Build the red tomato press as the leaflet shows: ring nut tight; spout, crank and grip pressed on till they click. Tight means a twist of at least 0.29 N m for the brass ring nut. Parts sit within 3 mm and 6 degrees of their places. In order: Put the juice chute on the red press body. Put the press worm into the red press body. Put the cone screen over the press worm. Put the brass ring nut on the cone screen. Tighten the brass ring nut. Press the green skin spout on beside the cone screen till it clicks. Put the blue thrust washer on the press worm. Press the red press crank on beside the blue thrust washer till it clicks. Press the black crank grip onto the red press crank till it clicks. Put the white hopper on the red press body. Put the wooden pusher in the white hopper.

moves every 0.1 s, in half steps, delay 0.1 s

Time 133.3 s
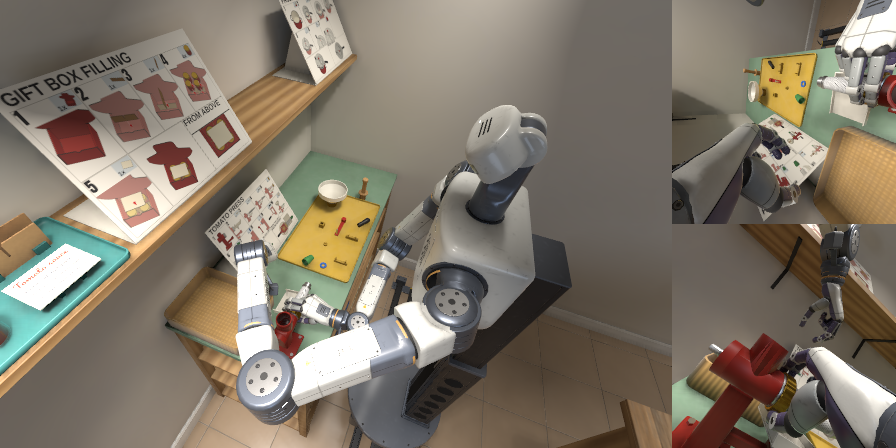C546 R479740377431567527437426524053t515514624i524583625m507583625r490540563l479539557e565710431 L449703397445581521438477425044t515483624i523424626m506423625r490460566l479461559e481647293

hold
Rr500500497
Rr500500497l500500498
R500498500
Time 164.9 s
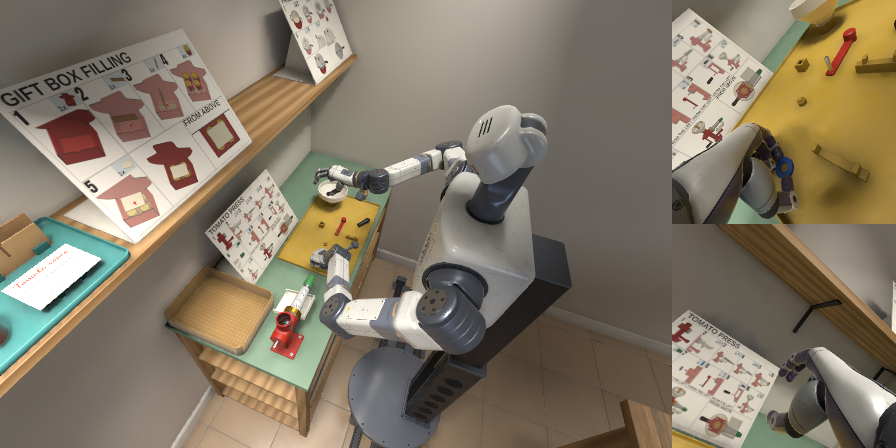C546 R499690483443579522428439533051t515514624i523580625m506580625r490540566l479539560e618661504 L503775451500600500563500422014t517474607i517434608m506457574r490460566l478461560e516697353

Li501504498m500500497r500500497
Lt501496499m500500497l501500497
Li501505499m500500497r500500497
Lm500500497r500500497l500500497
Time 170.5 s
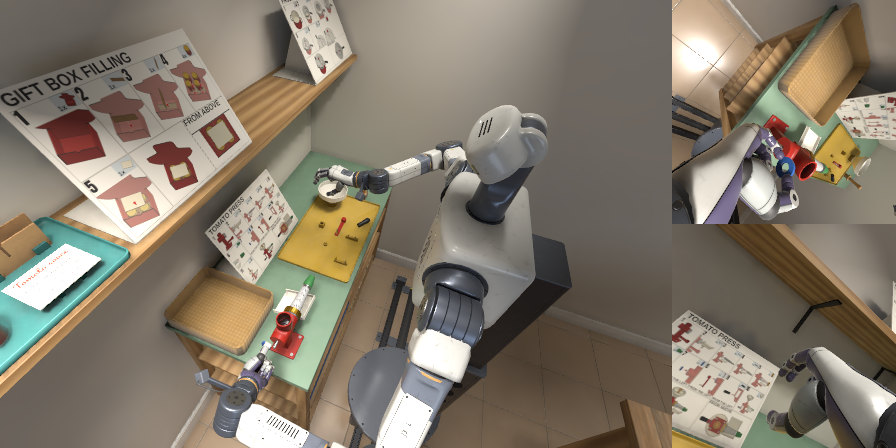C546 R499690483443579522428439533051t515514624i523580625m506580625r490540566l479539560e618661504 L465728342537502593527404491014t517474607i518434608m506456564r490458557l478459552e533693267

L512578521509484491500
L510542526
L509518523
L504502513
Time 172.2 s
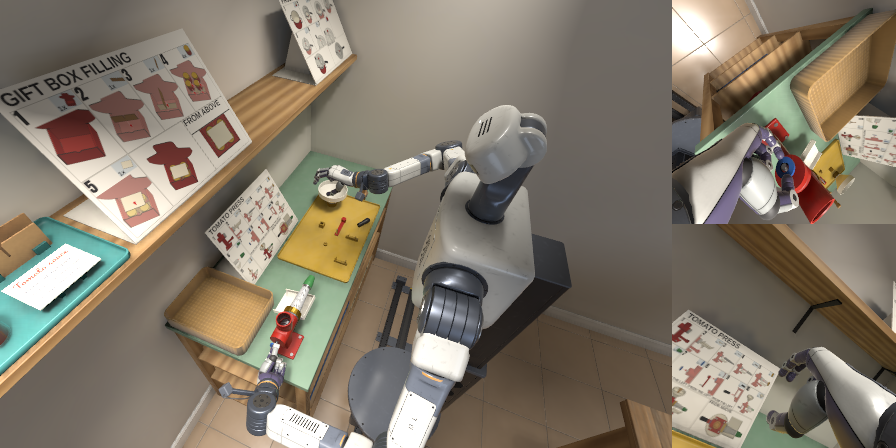C546 R499690483443579522428439533051t515514624i523580625m506580625r490540566l479539560e618661504 L469741351521495598525404490014t517474607i518434608m506456564r490458557l478459552e541700272

L505500515
L504500513
hold
hold
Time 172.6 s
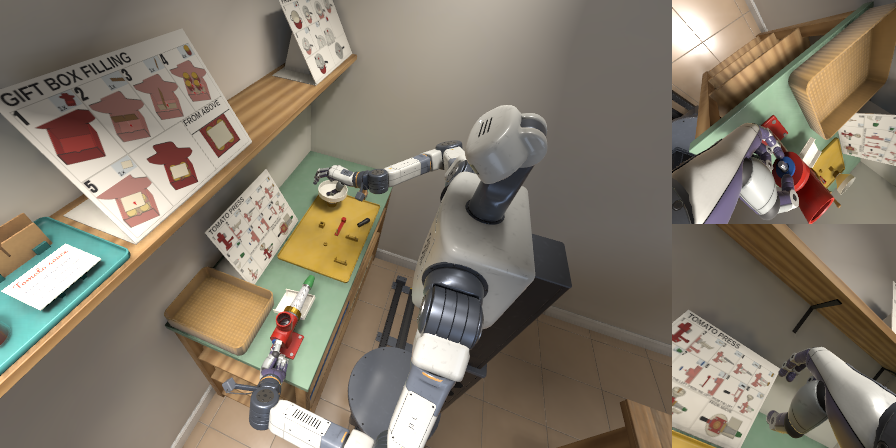C546 R499690483443579522428439533051t515514624i523580625m506580625r490540566l479539560e618661504 L470741354521495598525404490014t517474607i518434608m506456564r490458557l478459552e541701273

hold
hold
Lt500499500i500503499
Lt500500501i500501500
Lt500502500i500498500
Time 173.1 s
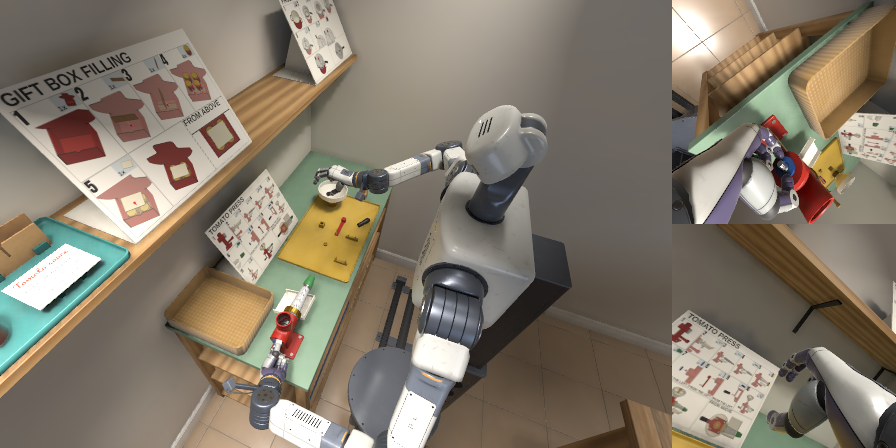C546 R499690483443579522428439533051t515514624i523580625m506580625r490540566l479539560e618661504 L470741354521495598525404490014t517474607i518434608m506456564r490458557l478459552e541701273

Lt500505500i500496500
Lt499509500i499490500m500500502r500500502l500501501
Lt499507500m500501506l501502503
L500500500m500500506r500502506l501502504
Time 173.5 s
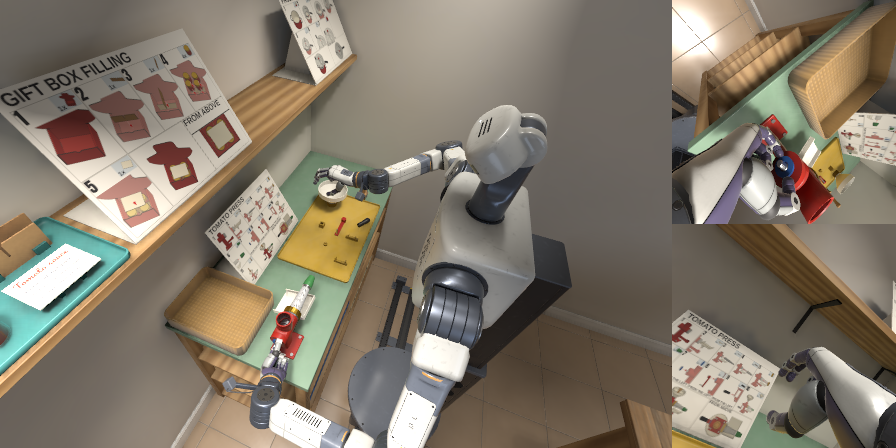C546 R499690483443579522428439533051t515514624i523580625m506580625r490540566l479539560e618661504 L470741354521495598525404490023t517480607i517428608m506456565r490458558l478459552e541701273

Lm500500506l501501505
L497500490i499500500m500500504r499500504
L491500471m500500503r500500502l500500503
L481494451498502501500t500499500m500500502r500500502
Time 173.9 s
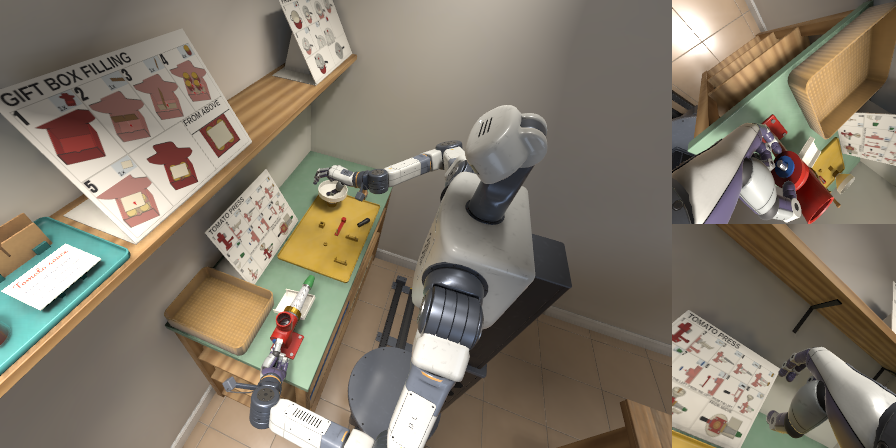C546 R499690483443579522428439533051t515514624i523580625m506580625r490540566l479539560e618661504 L469741353521495598525404490027t517482607i516424608m506456572r490459564l479461557e541700272

L477484438497506504500l500500502
L479458446494512510500
L484428468488520517500r500501501
L490400494484528521500
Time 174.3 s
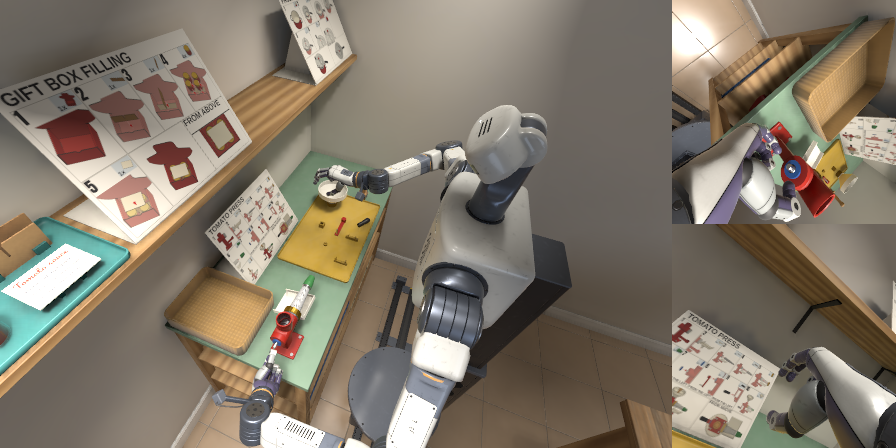C546 R499690483443579522428439533051t515514624i523580625m506580625r490540566l479539560e618661504 L466736343526499596528404491026t517482607i516424608m506456574r490459565l479461559e537695267

L496392506482532522500
L500396513481532525500
L501408521483532524500
L506420531483532526500
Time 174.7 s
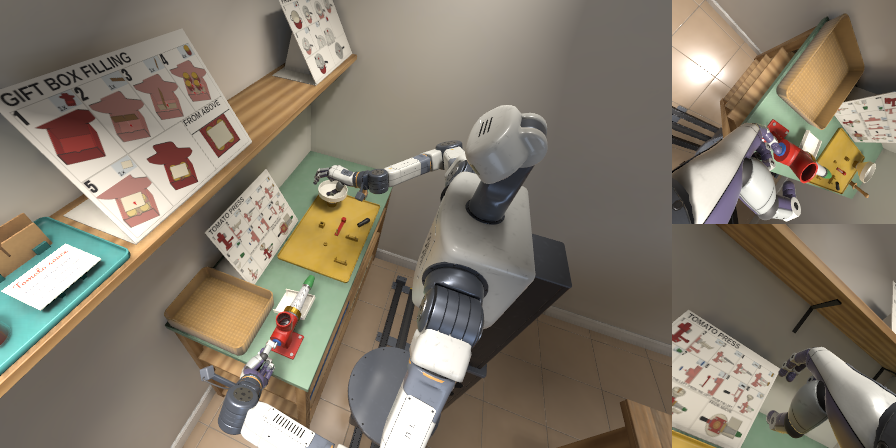C546 R499690483443579522428439533051t515514624i523580625m506580625r490540566l479539560e618661504 L466717343544516589541409496026t517481607i516424608m506456574r490460566l479461560e529686262

L509434542485532525500
L514446553486530527500
L517460563486530527500
L521472572486530527500
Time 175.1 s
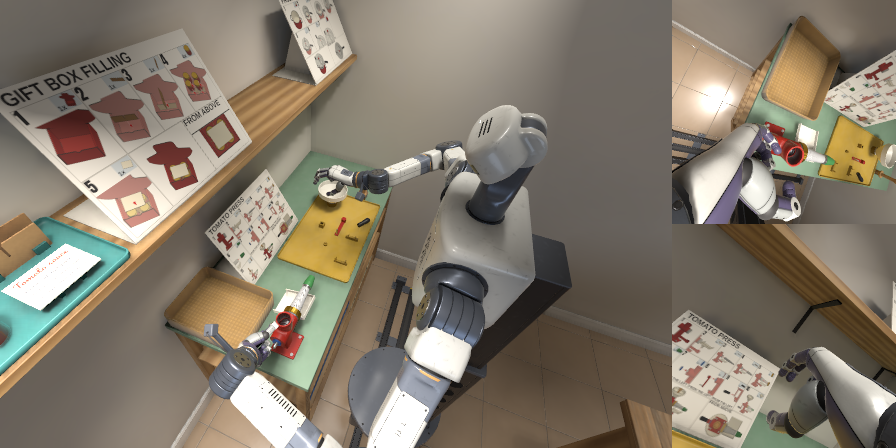C546 R499690483443579522428439533051t515514624i523580625m506580625r490540566l479539560e618661504 L468706351556533576555417495026t517481607i516424608m506456574r490460566l479461560e520683265

L524484579488532526500
L526490587488532526500
L528494591489532528500
L528494591489530528500
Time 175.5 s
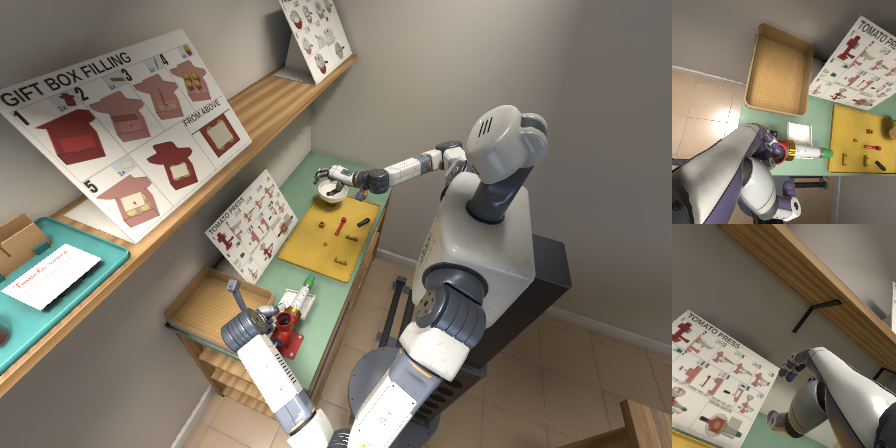C546 R499690483443579522428439533051t515514624i523580625m506580625r490540566l479539560e618661504 L473703366564550559567427489026t517481607i516424608m506456574r490460566l479461560e511685275

L530496590489530528500
L531496587489530528500
L531496587489532528500
L531496587489532528500
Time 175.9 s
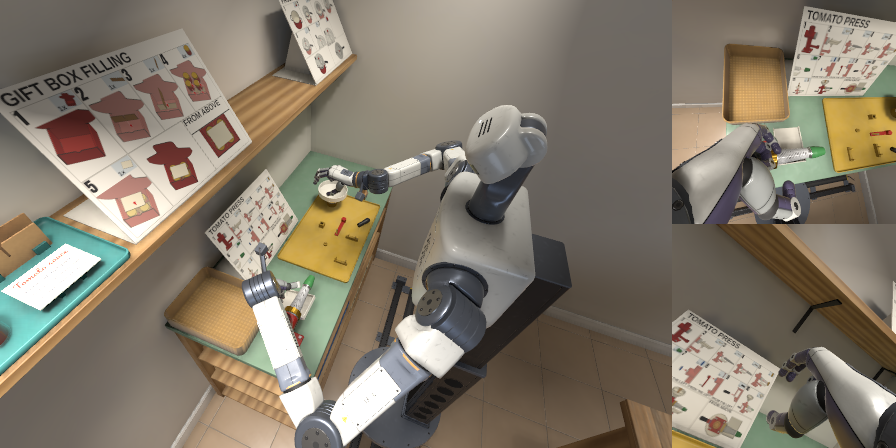C546 R499690483443579522428439533051t515514624i523580625m506580625r490540566l479539560e618661504 L479703382563565542577439479026t517481607i516424608m506456574r490460566l479461560e502687289

L531496589489532528500
L531498587489530528500
L531498587489530528500
L530498586489530528500
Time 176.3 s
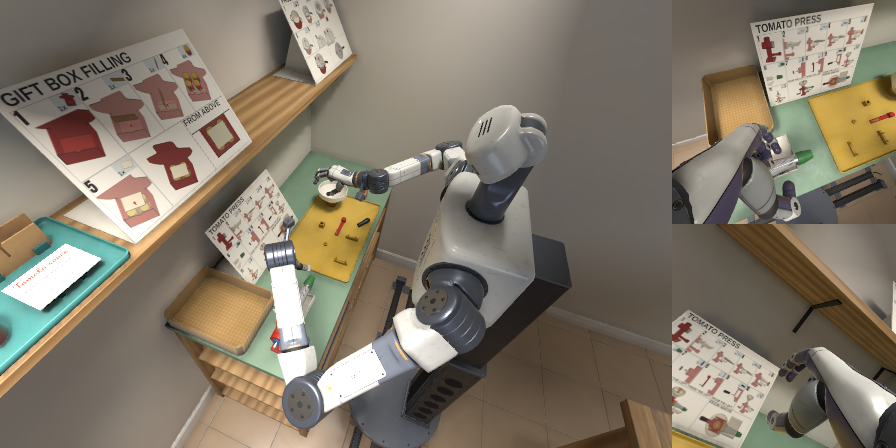C546 R499690483443579522428439533051t515514624i523580625m506580625r490540566l479539560e618661504 L485703398557579523581451467026t517481607i516424608m506456574r490460566l479461560e496686307

L531500583489530528500
L528504577491532528500
L527512571491532528500
L524518564491530528500
